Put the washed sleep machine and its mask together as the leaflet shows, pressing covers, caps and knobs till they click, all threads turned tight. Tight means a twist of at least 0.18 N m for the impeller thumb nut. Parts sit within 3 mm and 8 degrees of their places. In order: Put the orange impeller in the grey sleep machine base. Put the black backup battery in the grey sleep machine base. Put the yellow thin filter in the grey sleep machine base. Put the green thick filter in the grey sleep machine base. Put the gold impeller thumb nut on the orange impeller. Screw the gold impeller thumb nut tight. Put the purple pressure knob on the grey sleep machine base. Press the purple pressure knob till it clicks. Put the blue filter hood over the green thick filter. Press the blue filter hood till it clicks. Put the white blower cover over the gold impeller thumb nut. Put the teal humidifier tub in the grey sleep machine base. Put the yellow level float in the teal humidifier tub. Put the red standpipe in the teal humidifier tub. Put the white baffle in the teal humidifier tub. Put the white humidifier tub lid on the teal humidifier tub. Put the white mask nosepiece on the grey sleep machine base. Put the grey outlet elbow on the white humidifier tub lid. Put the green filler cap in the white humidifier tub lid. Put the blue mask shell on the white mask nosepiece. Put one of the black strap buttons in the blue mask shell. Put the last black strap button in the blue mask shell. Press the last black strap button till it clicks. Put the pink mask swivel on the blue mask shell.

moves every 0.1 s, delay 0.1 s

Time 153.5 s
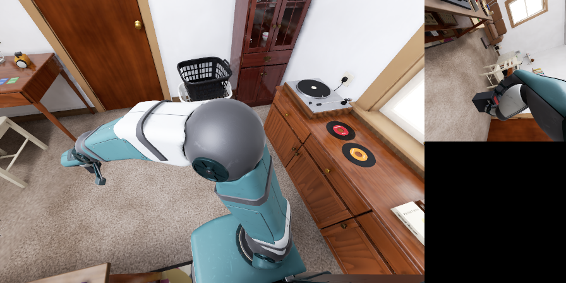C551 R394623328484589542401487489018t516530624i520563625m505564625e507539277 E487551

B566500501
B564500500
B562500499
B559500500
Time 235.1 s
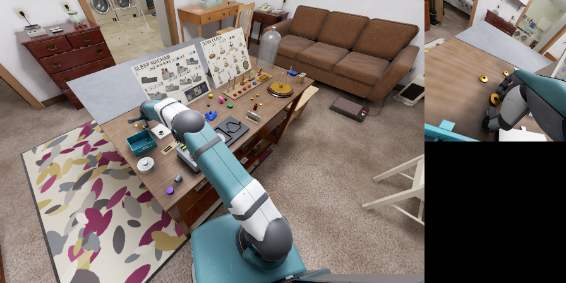C550 R407664414482598491457500590022t517521606i517573608m506544574e486581333 E487551

Rt501505500i501495500
Ri501495500
Ri500495500
Rt499498500i500495500
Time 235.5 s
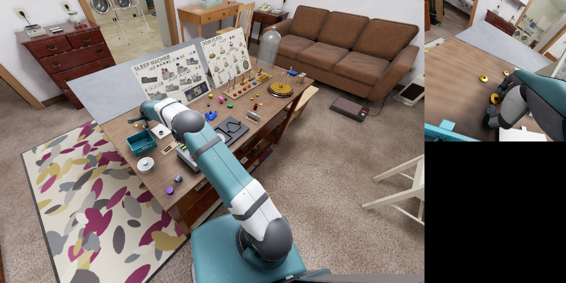C550 R407664414482598491457500590015t517525606i518566608m506544574e486581333 E487551

Ri500495500
Ri500495500
R501504499i501495500
Rt500499501i500500501
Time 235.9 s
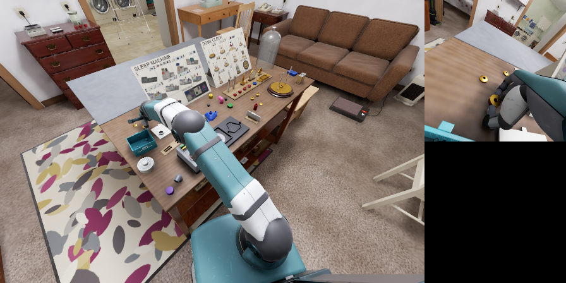C550 R407664414482598491457500590014t517523605i518561607m506544574e486581333 E487551

Rt500502500i500499499m500500499
Rt500504500i500497499m500500497
Rt500505500i500496498
Ri501496498m500500497
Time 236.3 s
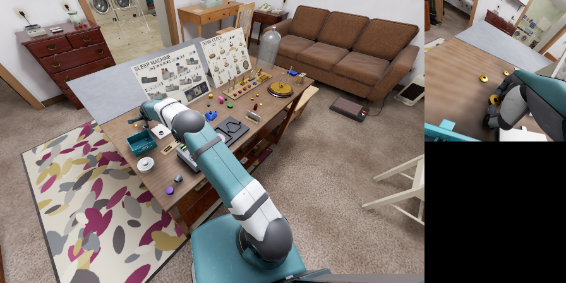C550 R407665414482598491457500590012t517525606i518561607m506544572e486581333 E487551

Rt500505499i501493498m500500497
Ri501493497m500500497
Rm500500497
hold
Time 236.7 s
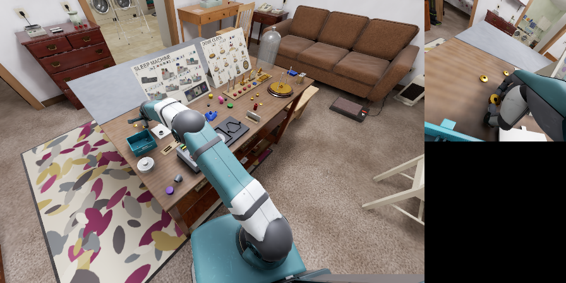C550 R407664414482598491457500590011t517527607i518562608m506544568e486580333 E487551

Rm500500497
R500504501
R500501501m500500497
R500493500
R500480500
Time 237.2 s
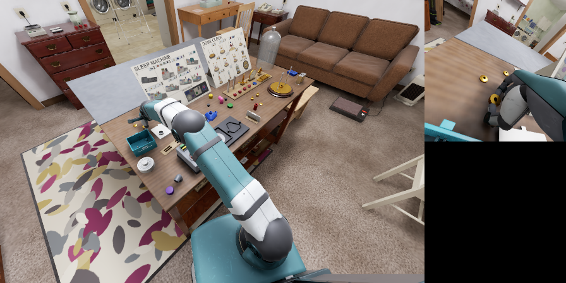C550 R407664414482598491457500590010t517527607i518562608m506544565e486580332 E487551

R501466499t500500498i501494497m500501499
R502456498t500499498i501496498m500501500
R507456493t500499499m500500502
R514461485i501496499
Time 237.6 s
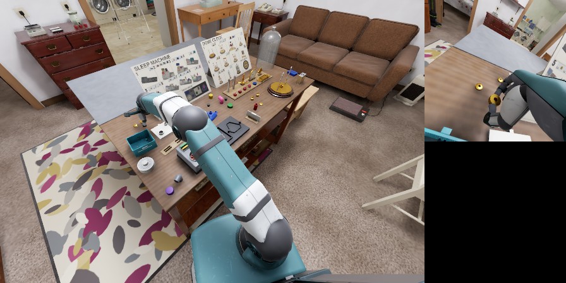C550 R407652413482598491457500590012t517526606i518562608m506544563e488574330 E487551

R522471474m500500502
R530482465t500502499
R536490458i501495498
R539494455t500503499m500500499
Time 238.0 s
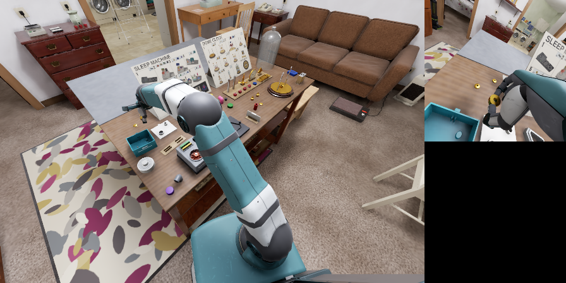C550 R416639403481598491457500590012t517526606i518561608m506544566e496558321 E487551

R539495455i501494497m500500498
R539495455t500504498
R538496456i501493497m500501498
R535496459
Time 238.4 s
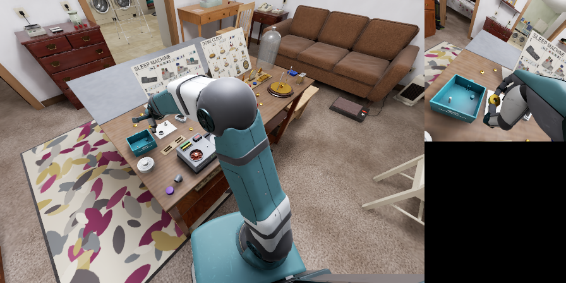C550 R433636384481598492457499590011t517527607i519561608m506544564e509542306 E487551

R528497467
R519498477
R510499487
R504500495t500502498i500494497
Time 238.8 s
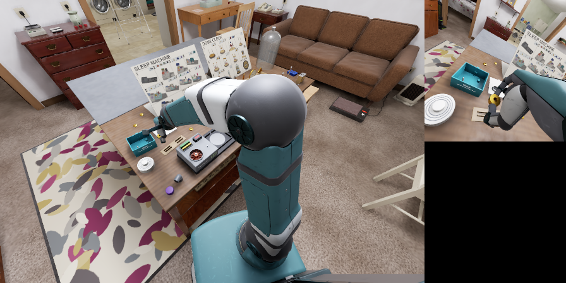C550 R445635370481598492457499590011t517527607i519562609m506545563e519536294 E487551

Rt500500499i500495498
Ri500496498m500499502
Rt500500499
Rm500499503 B496500500
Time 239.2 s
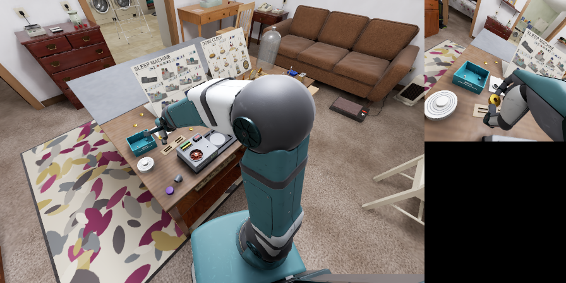C550 R446635369482598491457500590012t517526607i518562609m506545563e520535293 E487551

B485500500
B469500499
B456500497
B448501496
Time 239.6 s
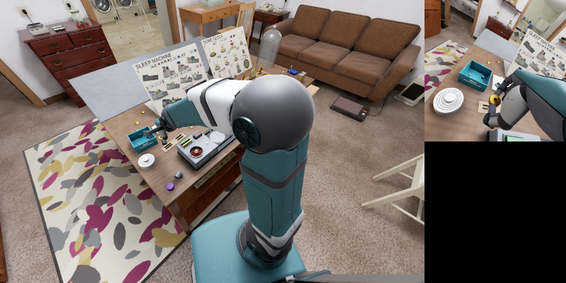C550 R446635368482598491457501590012t517526606i518561608m506544566e520535293 E487551

B446501496
B450501498
B459500500
B473500501
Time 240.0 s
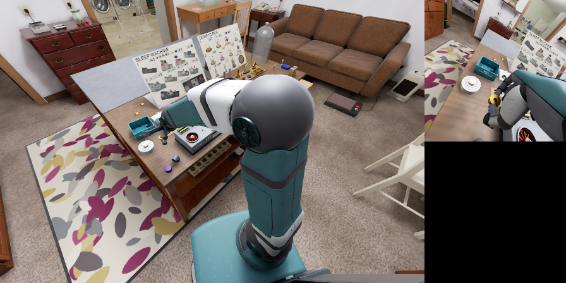C550 R446635369482598491457500590012t517526606i518561608m506544566e520535294 E487551

hold
hold
hold
hold
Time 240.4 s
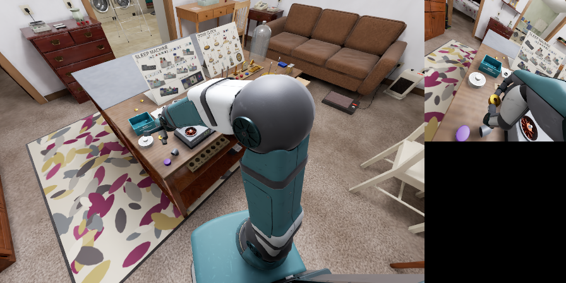C550 R446635369482598491457500590012t517526606i518561608m506544566e520535293 E487551

hold
hold
hold
R501500500
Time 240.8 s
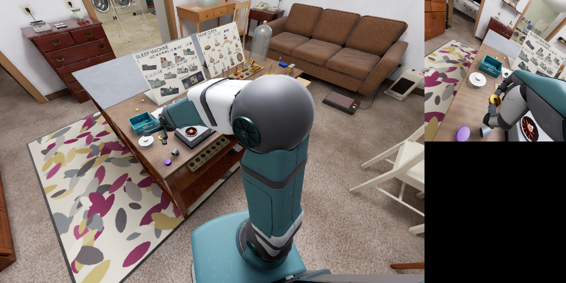C550 R446635369482598491457500590012t517526606i518561608m506544566e520535293 E487551

R505501504500501500500
R511502509500503500500
R519503516500506500500
R528504523500508500500
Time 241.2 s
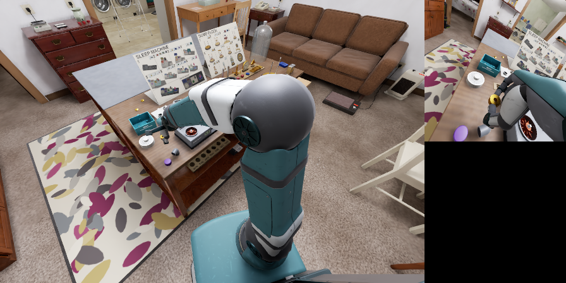C550 R448635370482598491458500591012t517526606i518561608m506544566e520535294 E487551

R537506528500510500500
R542507530500511500500
R542507527500510500500t500502499i501495498
R537505522501509500500m500500499
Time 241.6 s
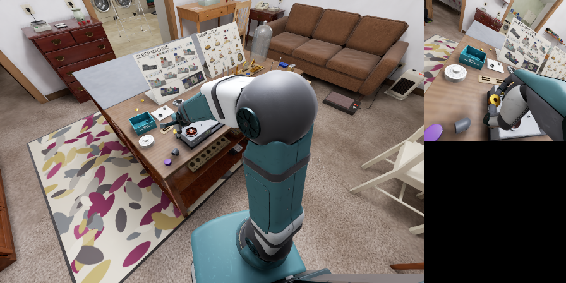C550 R462638381480598494472500596012t517526606i518561608m506544566e522536297 E487551

R528503516501507500500t500503498m500501498
R520502511500504500500t500504498i501494497
R511501506500502499500t500503498m500501498
Rt500500499i501496498m500500499
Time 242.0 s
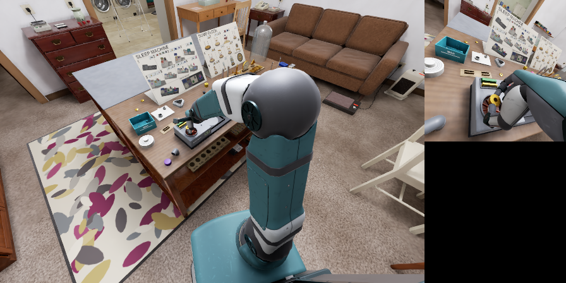C550 R474640388480598496482500598012t517527606i518562608m506545565e524536299 E487551

Rm500499501
Rm500499502
Rm500499502
Rm500500502
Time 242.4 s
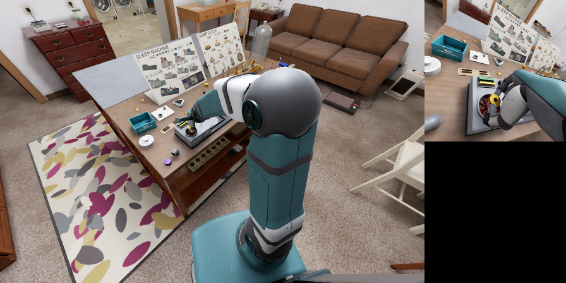C550 R475640389480598496482500598012t517526606i518561608m506544565e525536299 E487551

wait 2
R500500500
hold
R500502501501499499500
R500505502502498499500
R501508503503497498500
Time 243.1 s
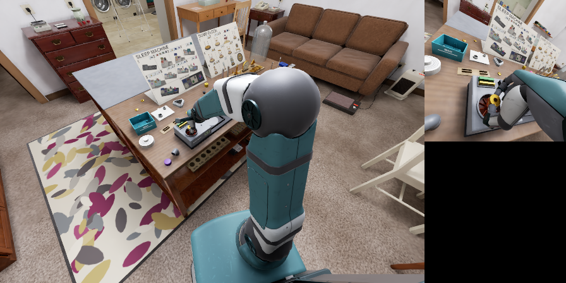C550 R475640389481598497481499598012t517526606i518561608m506544567e524536300 E487551

R502510503503496498500
R501509502502497498500
R500508501
R500506501
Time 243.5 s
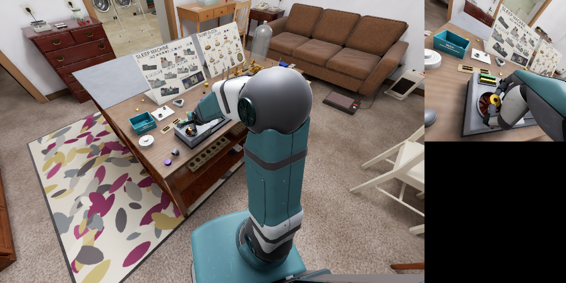C550 R475644390483599499477497597012t517526606i518561608m506544567e523537302 E487551

R501504500
Rt499502499i500497499
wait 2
Rt500503499i501496498m500500499
Rm500500498
Rt500504499i501495498m500500497
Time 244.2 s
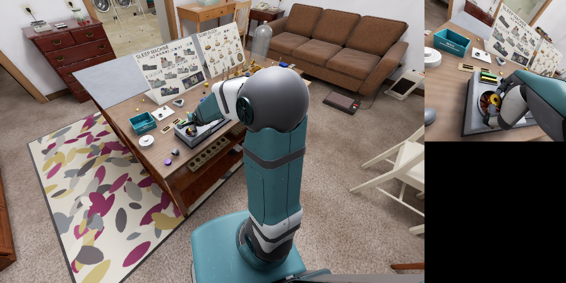C550 R476645390484599499477497597012t518526606i518561608m506544567e523537303 E487551

Rt499504498i501494497
R499501501m500501498
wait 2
Rt499502499i500497499
Rt501500500i500499500m500499501
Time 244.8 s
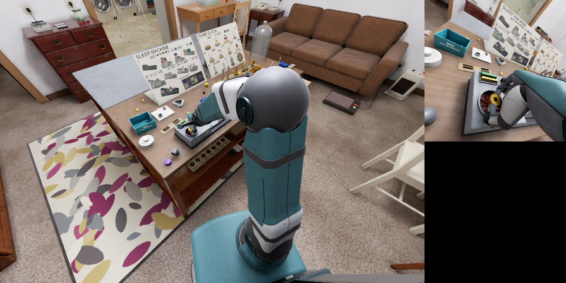C550 R476645390483599499477497597011t518527606i518561608m506545563e523537303 E487551

R499501501t500498500i500502500
Rt500495501i500504500
Rt499492501i499511499m500500502
Rt499492501m500499506
R500500500t499498499i499506499m500500506
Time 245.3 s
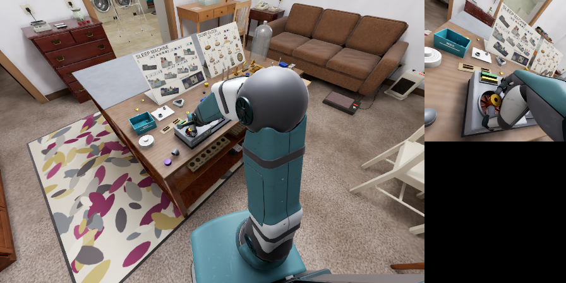C550 R475646390483599499477497597021t517520607i518569608m506544565e523538303 E487551

Rt499502499i499501500m500500506
Rt500504499m500500505
R500499500
R500496500m500500502
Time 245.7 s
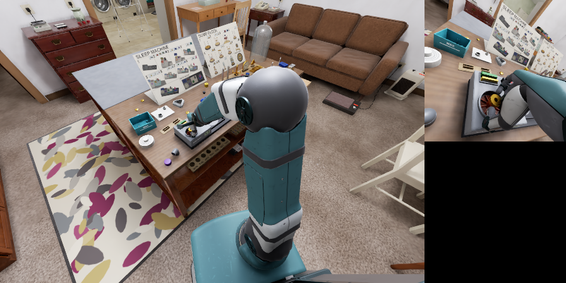C550 R475646390483599499477497597022t517521606i517572607m506544573e523538303 E487551

R500492500
R500488500
R501486500
R501487500
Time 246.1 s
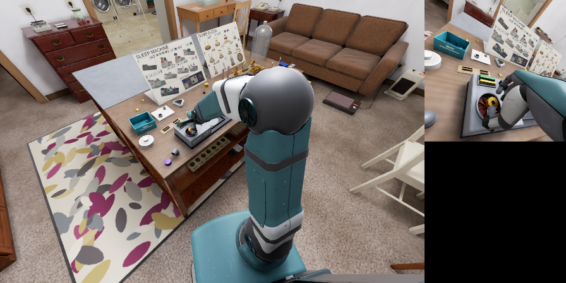C550 R475642390483599499477497597021t517522606i517572607m506544574e524537302 E487551

R500489500
R500493500
R500496500
hold
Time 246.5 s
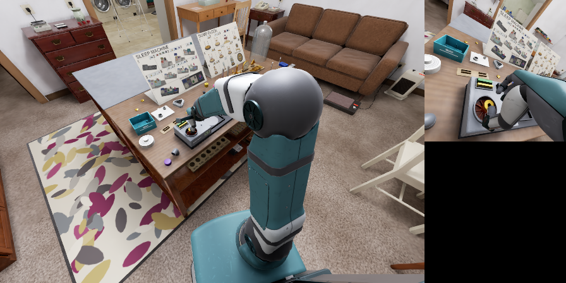C550 R476638390483599499477497597021t517522606i517572607m506544574e525536299 E487551

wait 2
Rt504501501i500503502m500500502
Rt525515503i499518508m499499515
Rt544534496i503546505m498528545
Rt545552483i505557494m498581544
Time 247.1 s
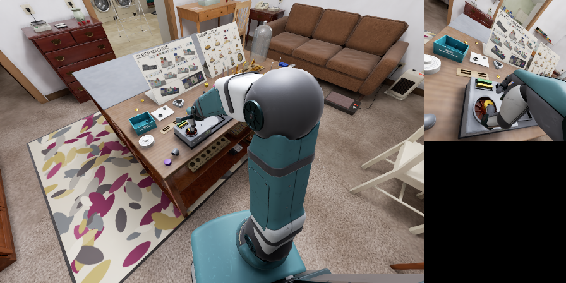C550 R475638390483599499477497597020t524525608i516578611m506543578e525536299 E487551

Rt523560470i508545486m499602514
Rt496552469i508523488m500577486
Rt487532479i506511491m501532482
Rt490513492i503503496m500506495
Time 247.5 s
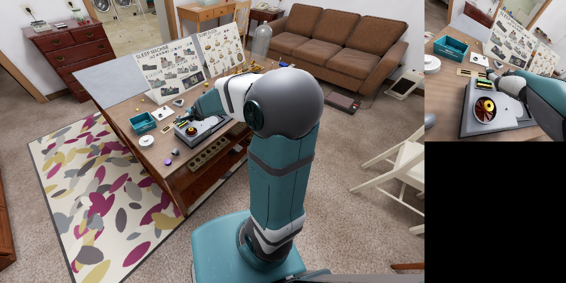C550 R475638390483599499477497597034t569590582i524637603m504640614e525536299 E487551

Rt495498505i502496503m500475514
Rt493488514i502484513m500420511
Rt485482517i503481514m501398471
Rt477480516i502479512m501425444
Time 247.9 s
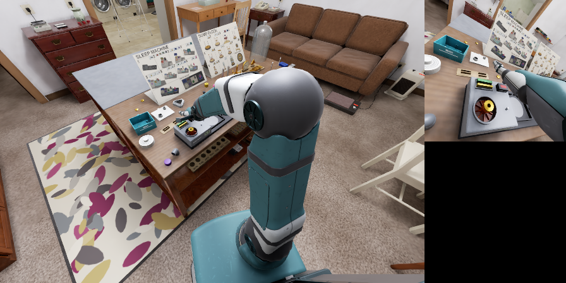C550 R475638390483599499477497597010t556598581i527632609m504613625e525536299 E487551

Rt481490506i501487506m501472450
Rt490495502i500494502
Rt496498500i500496501m500500493
Rt499500498i500503498m500501495
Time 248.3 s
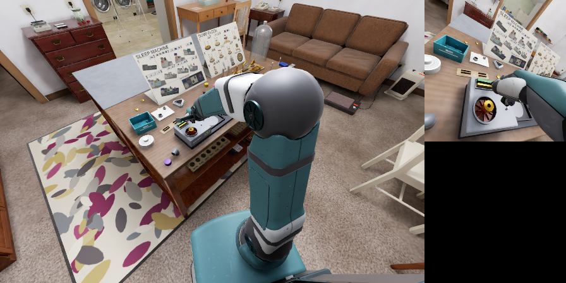C550 R476638390483599499477497597000t534581595i528607624m505539569e525536299 E487551

R502500498500499499500t500499499i501504497m500501496
R507500495499497496500t500499499i501505497
R514499489497495493500i501504497
R520499483495493490500t499499500i500504497
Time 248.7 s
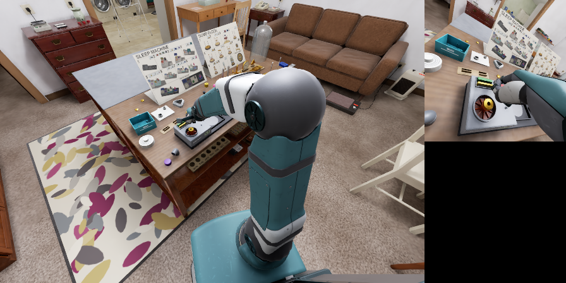C550 R477638389486599499475498597000t533579595i528606624m505540564e525535298 E487551

R523499480494492490500i500504497
R522501480494493490500i500504497
R517503485495494492500i501504497
R510506492496496495500i501504497
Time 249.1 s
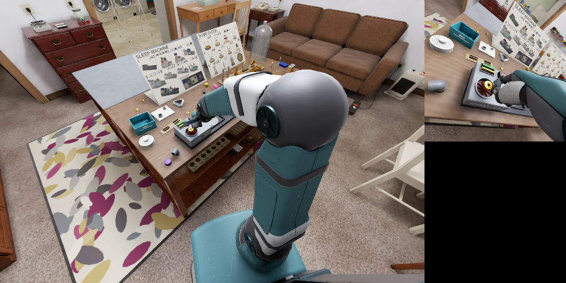C550 R486637381500600491465509593000t532578595i528606624m505540564e528534293 E487551

R504507496i501504497
R501507499i501504497
R500506500
R500504500i500504497
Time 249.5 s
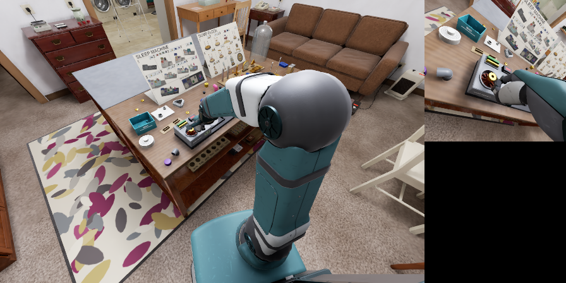C550 R489640378505599487462514592000t532578595i528606624m505540564e529534293 E487551

Ri500504497
Ri500504497
Ri501504497
Ri501504497
Ri501504497
hold
Ri500504497
Ri500504497
Ri500504497
Ri501504497
R500500498500499500500i501504497
R500500493i501504497
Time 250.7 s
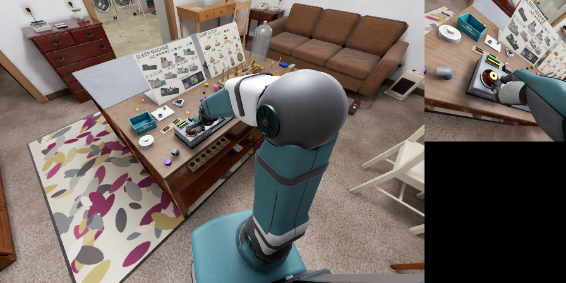C550 R489641378505599487462514592000t532578595i528606624m505540564e528534294 E487551

R499500489500499500500i501504497
R497500489500498500500i500504497
R495500491500498500500i501504497
R493500493500498500500i501504497
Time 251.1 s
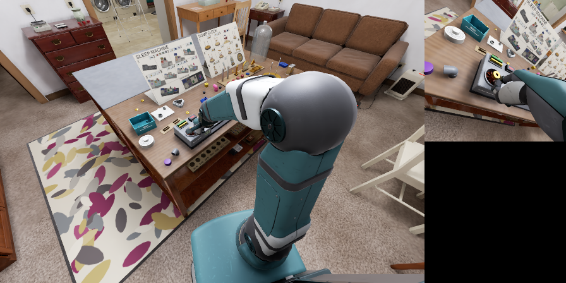C550 R488641375506599488460514591000t532578595i528606624m505540564e529533291 E487551

R491500496500498500500i501504497
R490500499500498500500i501503498
R490500502500498500500i500504497
R491500505i500505497
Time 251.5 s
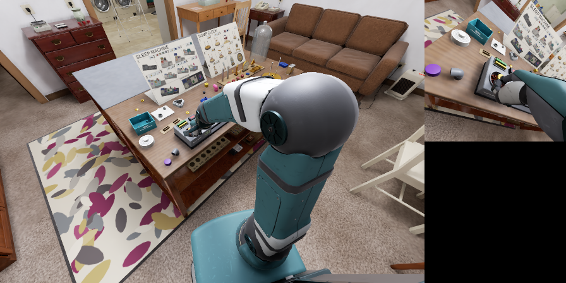C550 R485641373506599488458514590000t532578595i528606624m505540564e529533291 E487551

R492500508500499500500i501506496
R494500510i501508495
R498500512500501500500i500509494
R502500512500502500500i499508493
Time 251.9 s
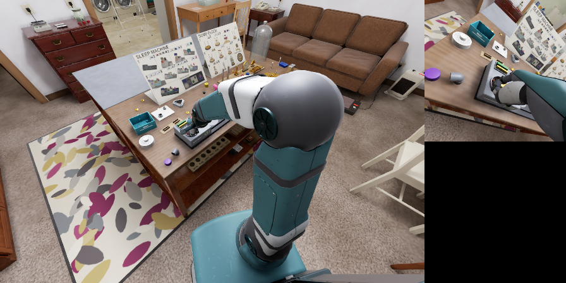C550 R482641375506599488456514589000t532578595i530604625m505540564e527534294 E487551

R506500511500503500500
R509499508i497504497
R511499505501503500500i496502498
R512499502500503500500i496500500
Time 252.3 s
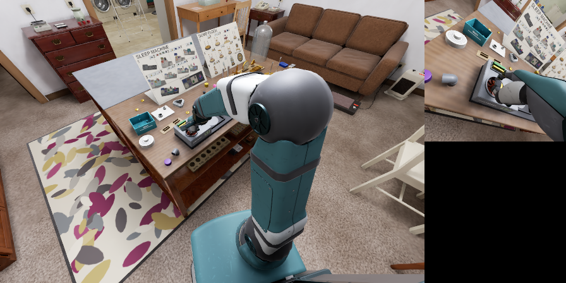C550 R483641379506599487458514589000t532578595i531613617m505540564e526535296 E487551

R512500498500503500500i498499501
R510500495i499498502
R508500492i500497503
R505500491i501496503
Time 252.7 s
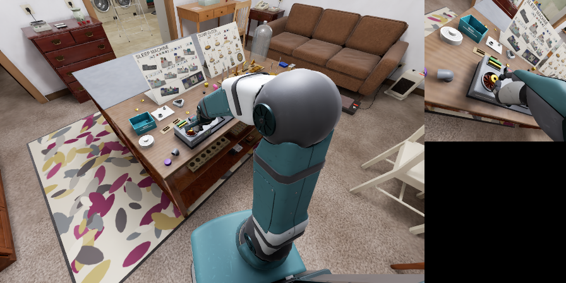C550 R487641379505599487461514591000t532578595i527615617m505540564e528534295 E487551

R502500490i501495503
R499500489500499500500
R495500490500498500500i502495503
R491500492500497500500
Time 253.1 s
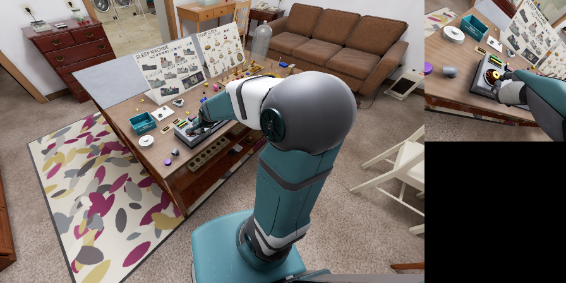C550 R489641375505599488461513591000t532578595i525614619m505540564e529533291 E487551

R489501494500496499500i506495502
R487501497500496499500i507496502
R486500502500497500500
R488500505i504501500
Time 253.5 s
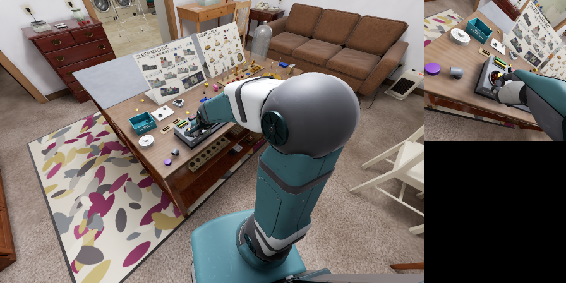C550 R486641373506599488458513590000t532578595i528605623m505540564e529533291 E487551

R491500507500499500500i502502500
R494499510i501502499
R498500510500501500500i500502499
R502500510
